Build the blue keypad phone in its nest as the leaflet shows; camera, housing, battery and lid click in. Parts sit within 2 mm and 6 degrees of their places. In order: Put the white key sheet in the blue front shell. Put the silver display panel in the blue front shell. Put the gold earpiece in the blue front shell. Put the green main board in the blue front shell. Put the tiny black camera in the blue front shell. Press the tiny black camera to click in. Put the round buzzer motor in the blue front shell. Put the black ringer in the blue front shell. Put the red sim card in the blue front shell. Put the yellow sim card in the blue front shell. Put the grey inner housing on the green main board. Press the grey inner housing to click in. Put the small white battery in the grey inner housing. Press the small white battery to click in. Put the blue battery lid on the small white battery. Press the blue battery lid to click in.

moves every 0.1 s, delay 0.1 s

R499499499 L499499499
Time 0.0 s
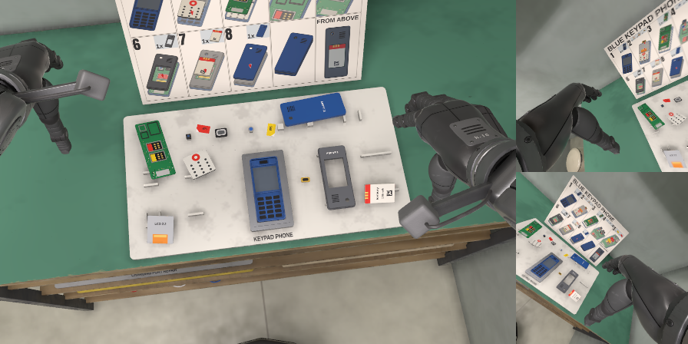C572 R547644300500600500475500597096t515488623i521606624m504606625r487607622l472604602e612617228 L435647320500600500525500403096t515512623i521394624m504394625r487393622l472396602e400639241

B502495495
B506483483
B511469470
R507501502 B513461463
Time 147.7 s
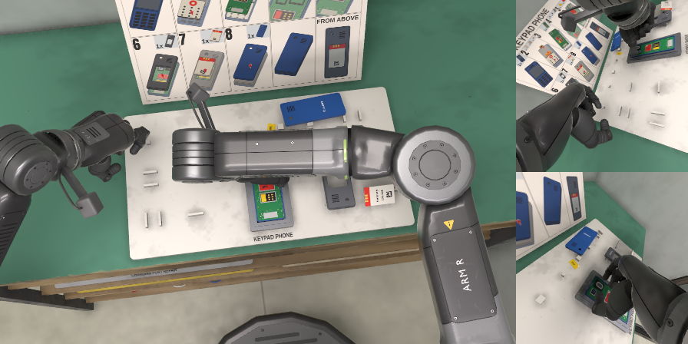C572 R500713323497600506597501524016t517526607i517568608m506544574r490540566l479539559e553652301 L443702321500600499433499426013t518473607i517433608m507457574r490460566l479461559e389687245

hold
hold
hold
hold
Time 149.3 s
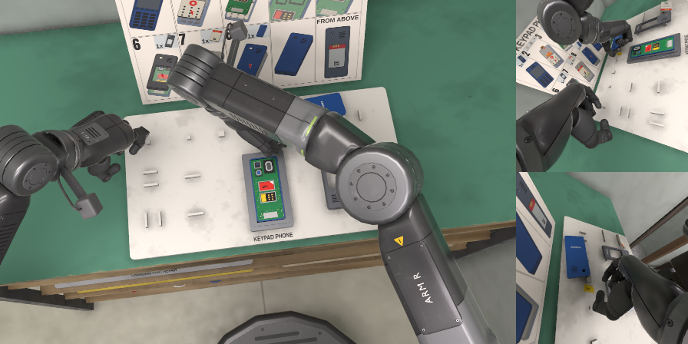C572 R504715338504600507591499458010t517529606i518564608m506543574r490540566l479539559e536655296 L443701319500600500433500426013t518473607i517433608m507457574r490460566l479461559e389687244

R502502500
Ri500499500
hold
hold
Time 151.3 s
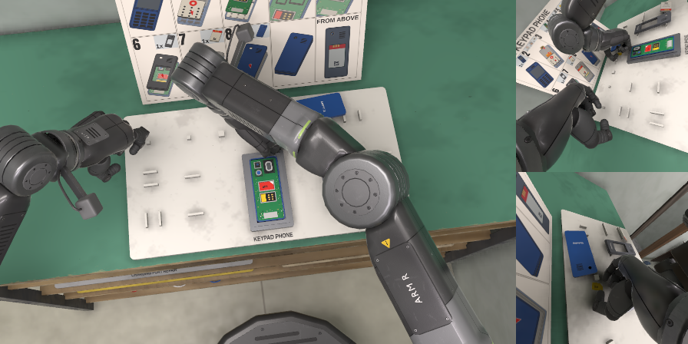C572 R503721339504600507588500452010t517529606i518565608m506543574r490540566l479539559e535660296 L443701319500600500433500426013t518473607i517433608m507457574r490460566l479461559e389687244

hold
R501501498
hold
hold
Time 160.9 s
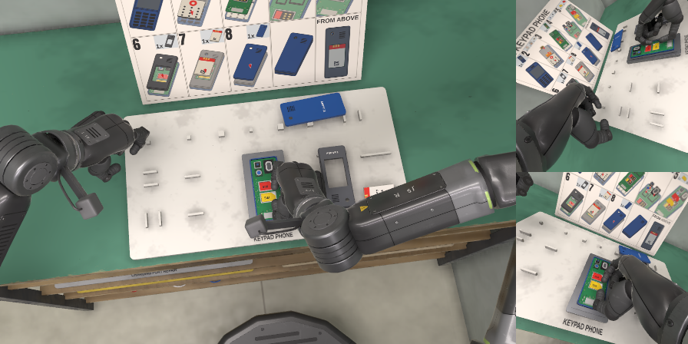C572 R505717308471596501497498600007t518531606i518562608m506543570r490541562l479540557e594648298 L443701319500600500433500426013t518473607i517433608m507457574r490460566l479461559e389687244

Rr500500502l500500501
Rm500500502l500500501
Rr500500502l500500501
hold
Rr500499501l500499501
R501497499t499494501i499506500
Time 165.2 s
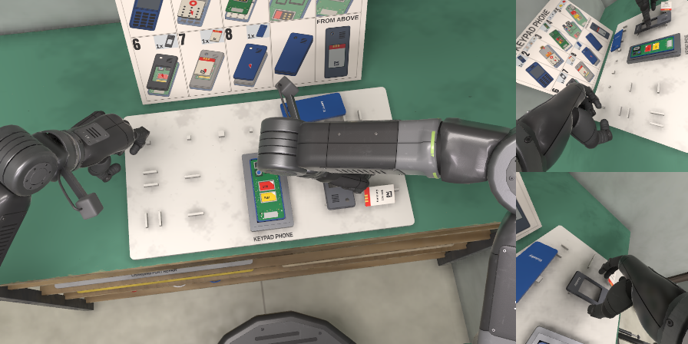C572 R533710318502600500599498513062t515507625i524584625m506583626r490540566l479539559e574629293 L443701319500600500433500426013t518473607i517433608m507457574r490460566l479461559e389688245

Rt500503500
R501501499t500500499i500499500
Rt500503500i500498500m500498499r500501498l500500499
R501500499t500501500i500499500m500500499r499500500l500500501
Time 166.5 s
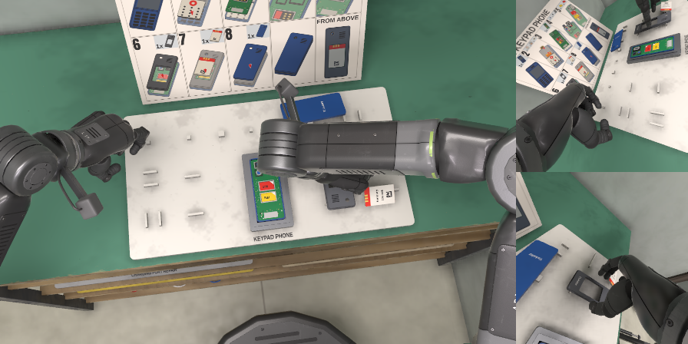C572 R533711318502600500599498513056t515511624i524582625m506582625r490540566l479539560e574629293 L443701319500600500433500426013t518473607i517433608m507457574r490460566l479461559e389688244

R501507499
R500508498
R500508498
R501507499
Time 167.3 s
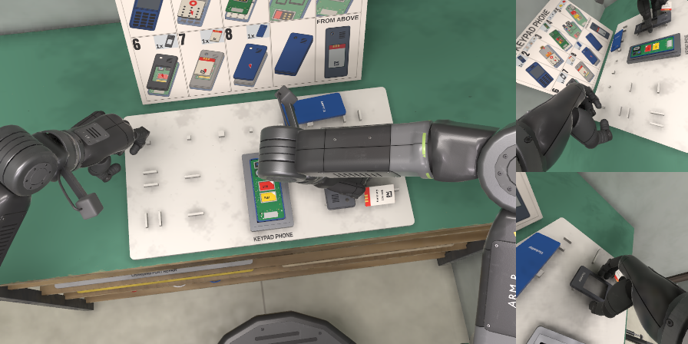C572 R533716317501600500599499513056t515511624i524582625m506582625r490540566l479539560e573632295 L443701319500600500433500426013t518473607i517433608m507457574r490460566l479461559e389688245

hold
Rt500506500i500494500m500494500
Rt500511500i500490500m500489500
Rt500504500i500498500m500498500l500500499
Rt500508499i499498499m500499499r500500497l500500497
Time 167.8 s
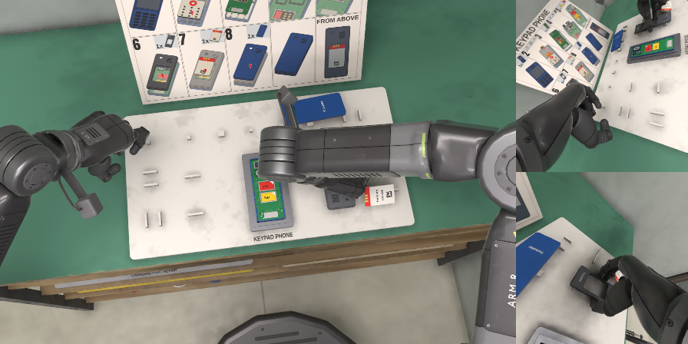C572 R533716317501600500599499513047t515515625i524577626m506577626r490540566l479539560e573632295 L443701319500600500433500426013t518473607i517433608m507457574r490460566l479461559e389688244

Rt500509499l501500497
Rt500509499i500495499m500496499r500500497
Rm500495499r500500497l501501497
hold
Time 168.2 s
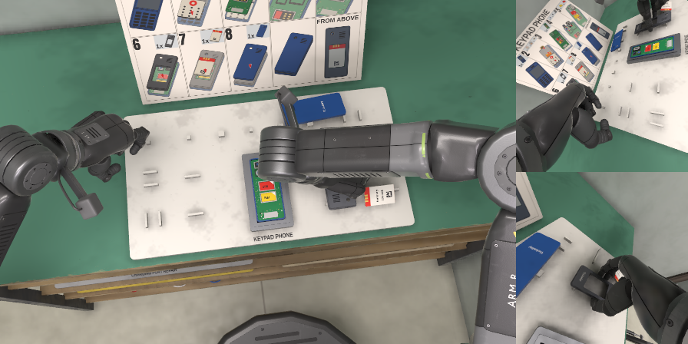C572 R533716317501600500599499513046t515517624i524578625m506578625r490540562l479539556e573632295 L443701319500600500433500426013t518473607i517433608m507457574r490460566l479461559e389688245

Rt501508499i499495500r500500497l500500498
R501497499r500500497l500500498
R501494499
R500491499501498500500r500501497l500501498
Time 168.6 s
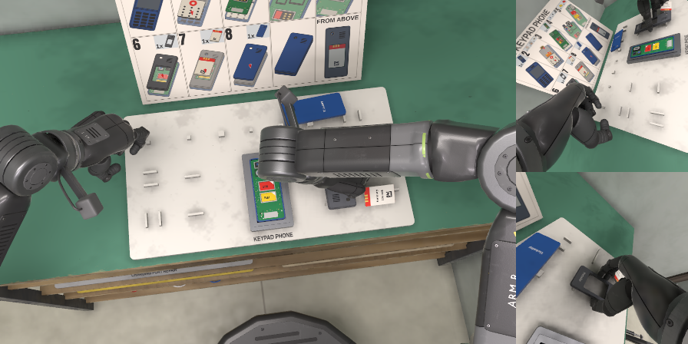C572 R533715317501600500599499513046t515516624i523577625m506578625r491540559l479540553e573632295 L443701319500600500433500426013t518473607i517433608m507457574r490460566l479461559e389688245

R499487499501495500500
R498485499500491500500
R496486498500485500500r499501499l500501499
R494490498500480500500
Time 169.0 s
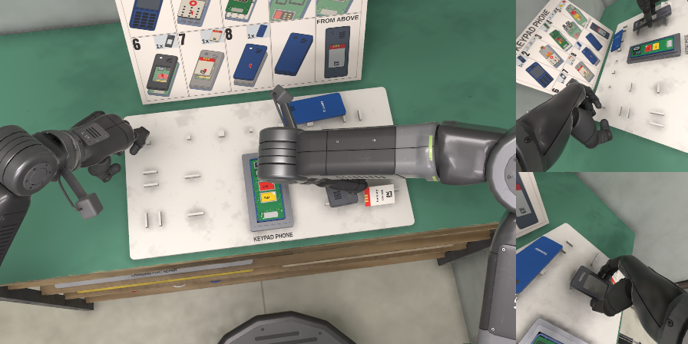C572 R532710317502600501597498526046t515516624i523577625m506578625r490541557l479541552e574629293 L443701319500600500433500426013t518473607i517433608m507457574r490460566l479461559e389688244

R493494498500476500500
R491497497500472500500r500502499e505493495
R490498497500468500500e508493495
R489499497500465500500e512495496
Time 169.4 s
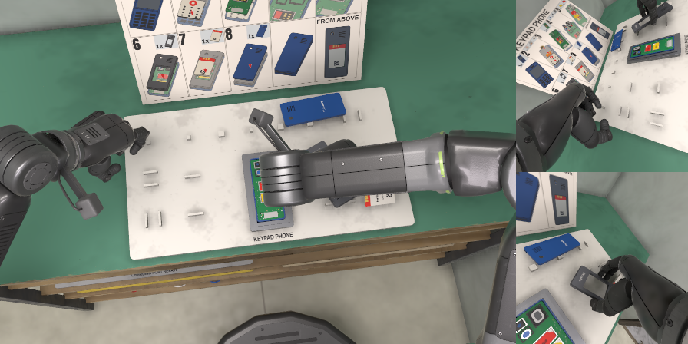C572 R528709316501600501579498561046t515516624i523577625m506578625r490543556l478542551e576626291 L443701319500600500433500426013t518473607i517433608m507457574r490460566l479461559e389688245

R488499497500462501500e516499497
R487499497500460501500e520500497
R487499497501458500500e524502497
R487499496501456500500e528505497
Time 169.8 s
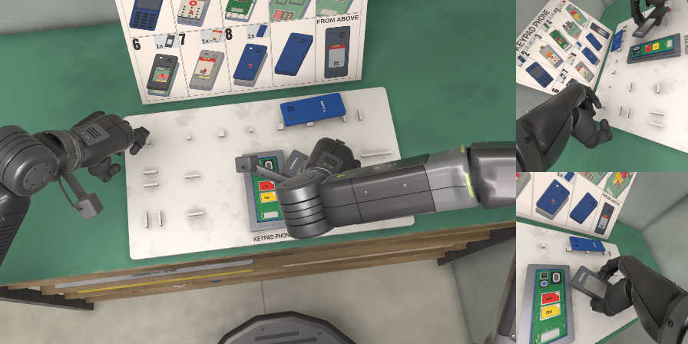C572 R522709316501600501533498594046t515516624i523577625m506578625r490543556l478542551e584625289 L443701319500600500433500426013t518473607i517433608m507457574r490460566l479461559e389687244

R486499496500456500500e531507497
R486498497500456501500e532511497
R486499496500455501500e532514497
R486500496500455501500e529516498
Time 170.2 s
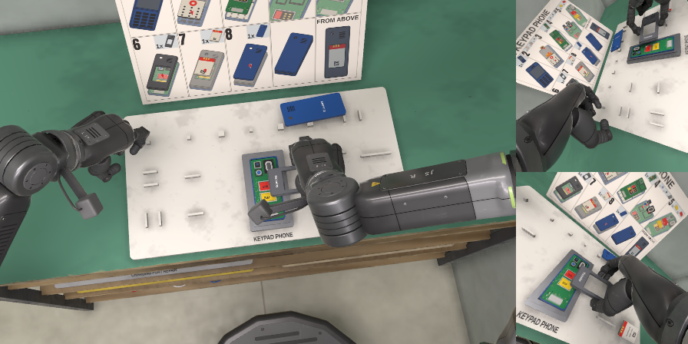C572 R516709314500600502470498595046t515516624i523577625m506578625r490543556l478542551e597629288 L443701319500600500433500426013t518473607i517433608m507457574r490460566l479461559e389688245

R486500497500456500500e523514499
R487499498500458501500e517512499
R488499497500460501500
R488499497500462501500
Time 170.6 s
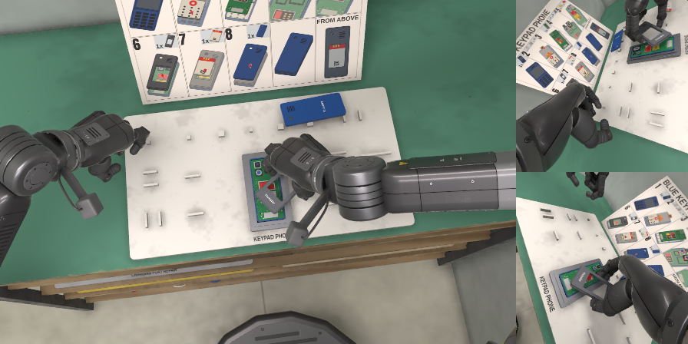C572 R510709313499600502420499560046t515516624i523577625m506578625r490543556l478542551e604634288 L443701319500600500433500426013t518473607i517433608m507457574r490460566l479461559e389688245

R488498498500464501500
R490499498499467500500
R491499498500470500500
R492499498500473501500
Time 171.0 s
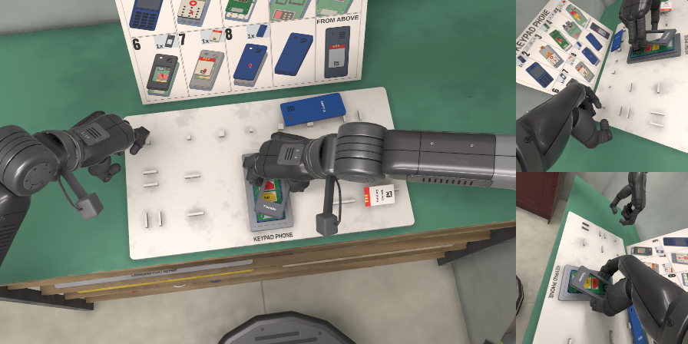C572 R505709312499600501401499517046t515516624i523577625m506578625r490543556l478542551e604644293 L443701319500600500433500426013t518473607i517433608m507457574r490460566l479461559e389688245

R493499498500477501500
R495501498500482500500
R497503498500488500500
R498505499500493500500
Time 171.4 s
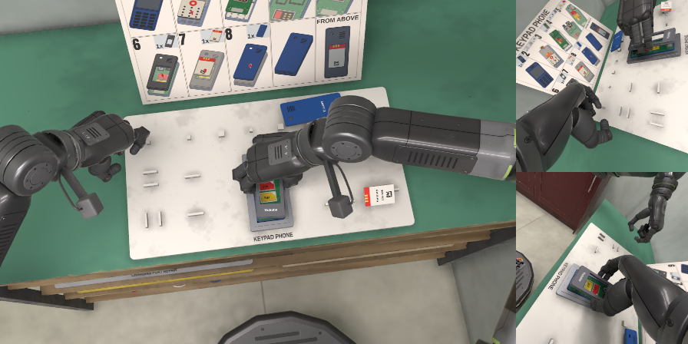C572 R502709312498600500400498490046t515516624i523577625m506578625r490543556l478542551e602652297 L443701319500600500433500426013t518473607i517433608m507457574r490460566l479461559e389688245

R500505499e497503502
R501504499e497500501
hold
hold
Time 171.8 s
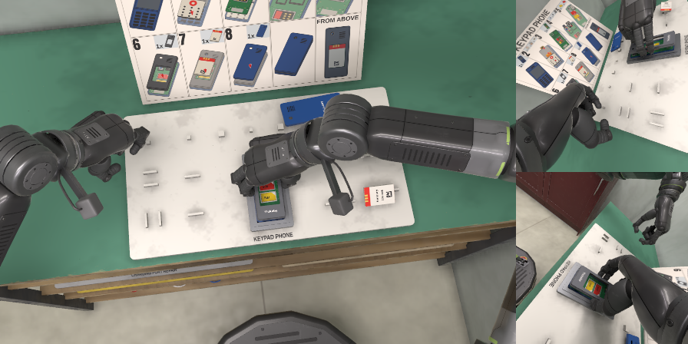C572 R502711312498600500401498488046t515516624i523577625m506578625r490543556l478542551e601653297 L443701319500600500433500426013t518473607i517433608m507457574r490460566l479461559e389688244

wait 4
R501501500498499500500
R501503501497499499500
R501504501
R501503500
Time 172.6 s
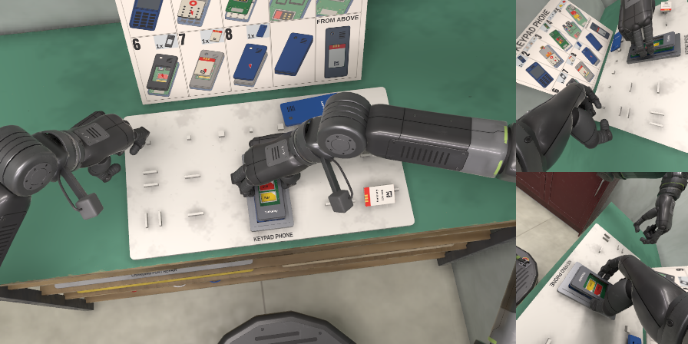C572 R502712312499600497401499487046t515516624i523577625m506578625r490543556l478542551e600654298 L443701319500600500433500426013t518473607i517433608m507457574r490460566l479461559e389688244

R501502499
hold
hold
hold
hold
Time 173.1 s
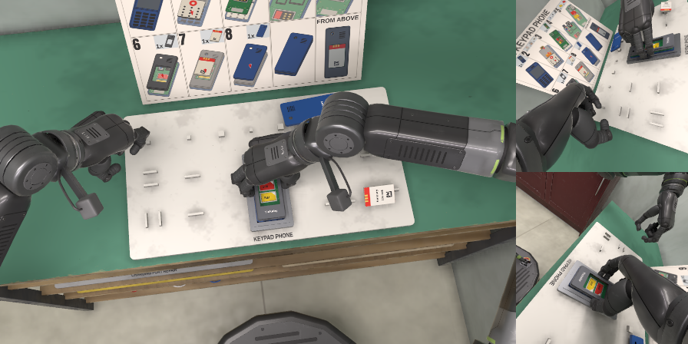C572 R502713312499600497401499487046t515516624i523577625m506578625r490543556l478542551e600655298 L443701319500600500433500426013t518473607i517433608m507457574r490460566l479461559e389688244

R500499499499500500500
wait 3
Rt500504500i500498500m500498500
Rt501500500i500499500m500499500
Rt500499500i500501500m500501500
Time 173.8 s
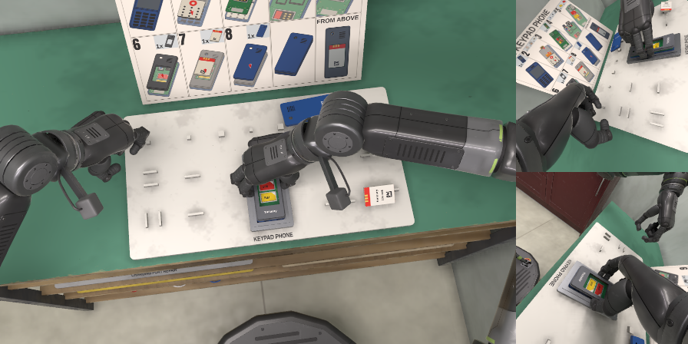C572 R502713312499600496401499487047t515516624i524578625m506578625r490543556l478542551e600655298 L443701319500600500433500426013t518473607i517433608m507457574r490460566l479461559e389688244

Rt500499500i500502500m500502500
Rt500498500i500503500m500503500
hold
Rr500499502l500499501
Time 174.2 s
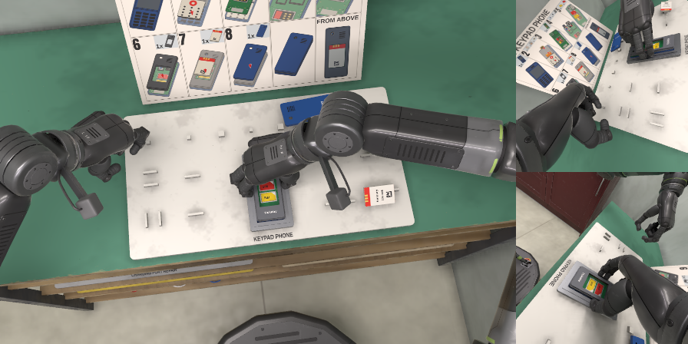C572 R502713312499600496401499487051t516514624i524580625m506580625r490543556l478542551e600655298 L443701319500600500433500426013t518473607i517433608m507457574r490460566l479461559e389688244

Ri500501500r500496504l501497503
Rr500499505l501498505
Rt499499500r500499503l500499503
Rr500501504l500500502
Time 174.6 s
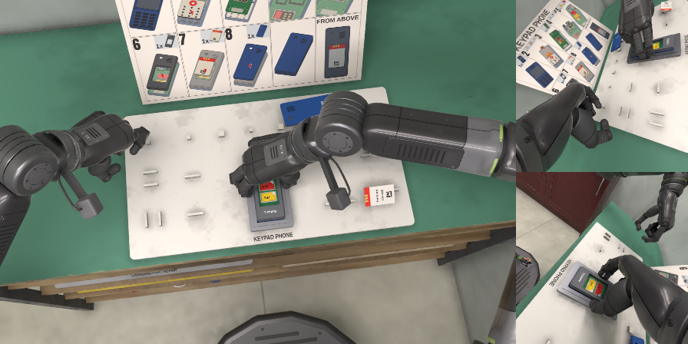C572 R502713312499600496401499487053t516513624i524581625m506581625r490541560l479539555e600655298 L443701319500600500433500426013t518473607i517433608m507457574r490460566l479461559e389688244

Rl500500502
Rr500501503
R501495499r500500502l501500502
R501488499
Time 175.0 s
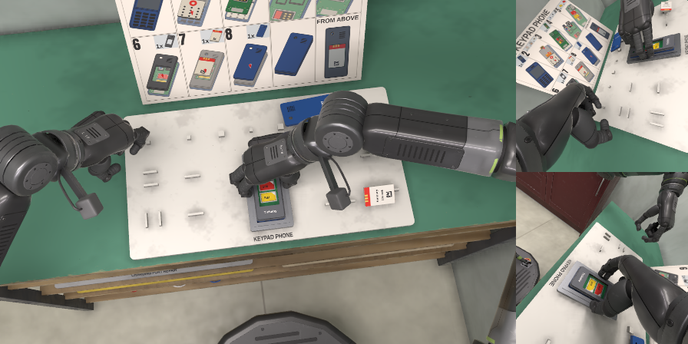C572 R502713312499600496401499487054t515512624i524581625m506581625r490542563l478539557e600655298 L443701319500600500433500426013t518473607i517433608m507457574r490460566l479461559e389688244

R501487499r500499501l500500502
R501492499r500499501
Rl500500501
hold
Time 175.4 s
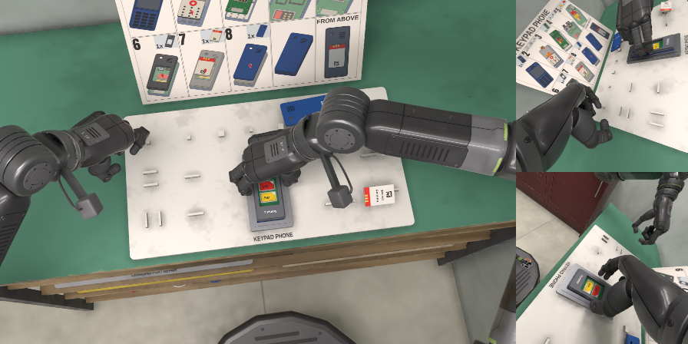C572 R502710312499600496401499487054t515512624i524581625m506581625r490541565l478539559e600654298 L443701319500600500433500426013t518473607i517433608m507457574r490460566l479461559e389688244

R501499499r500500501
R501499499501500500500t500506500i500494500m500495500
R500499499503500500500t500511500i500489500m500489500
R500499499504500501500t500504500i500499500m500499500
Rt501508499i500497499m500497499r500500498l500501498
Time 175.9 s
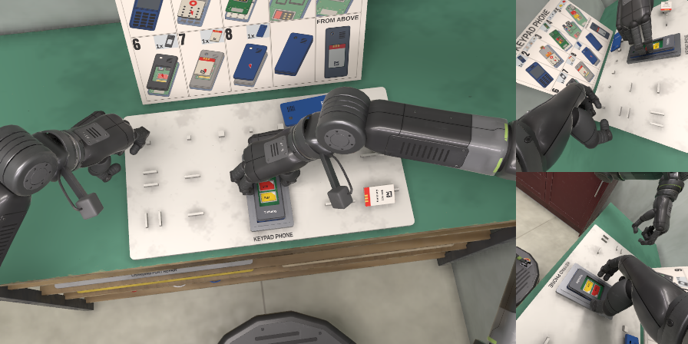C572 R502709312499600499401499487039t515519625i524574626m506574625r490540566l479539559e600653297 L443701319500600500433500426013t518473607i517433608m507457574r490460566l479461559e389688244

Rt500502500i500496500m500496500r499500500l501500500
Rt500503500i500495500m500496500l500500501
Rt500499500i500501500m500501500r500500501
Rt500507499i500498499m500498499r500500499l500500499
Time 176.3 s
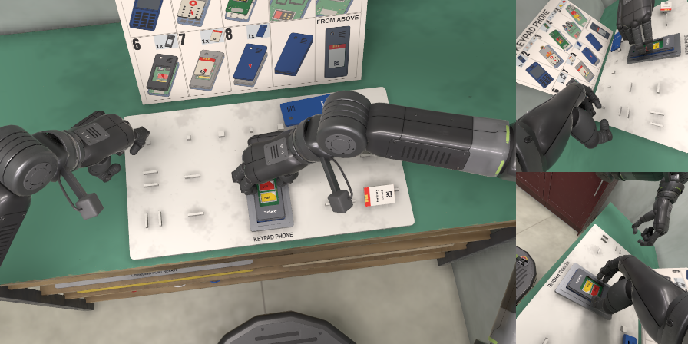C572 R502710312499600500401499487034t515523624i524571625m506571625r490540566l479539560e600653297 L443701319500600500433500426013t518473607i517433608m507457574r490460566l479461559e389688244

Rt500501500i500499500m500498500r501500500l501500500
Rt500503500i500498500m500498500l501500500
Rt501507499i500495500m500496500r500500498l500500498
Rt500498500i500499500m500500501r499500500l500500501
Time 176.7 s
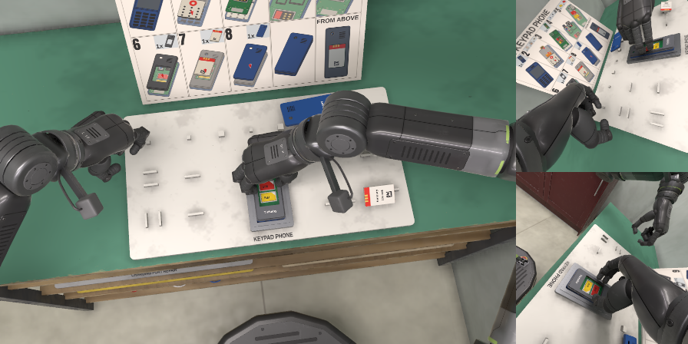C572 R502710312499600500401499487029t515526624i524570625m506570625r491540566l479539559e600653297 L443701319500600500433500426013t518473607i517433608m507457574r490460566l479461559e389688244

R501500499i500501500l500500501
R501503499t499495501r500500501
R501505499
R501505499
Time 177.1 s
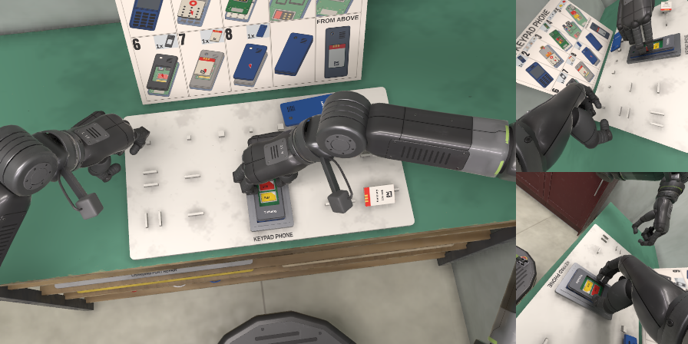C572 R502711312499600500401499487031t515524624i524570625m506570626r490540566l479539560e600654298 L443701319500600500433500426013t518473607i517433608m507457574r490460566l479461559e389688244

R501504499e498497500
R501506499e499498500
R502507499500500499500e498501501
R502507500e498505502
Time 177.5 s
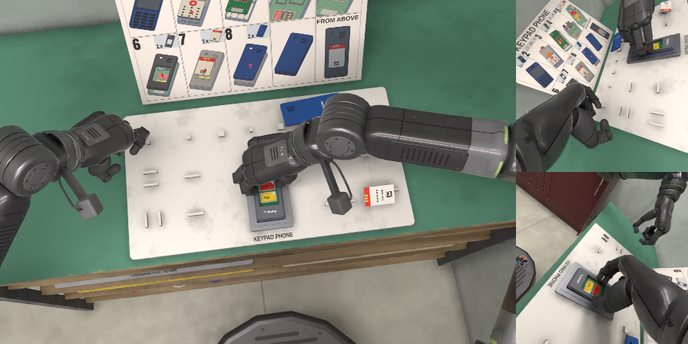C572 R501711312498600501401498487031t515523625i524570625m506569625r490540566l479539560e600653297 L443701319500600500433500426013t518473607i517433608m507457574r490460566l479461559e389687244

R502508500m501501501
Rm501502501
R502507499
hold
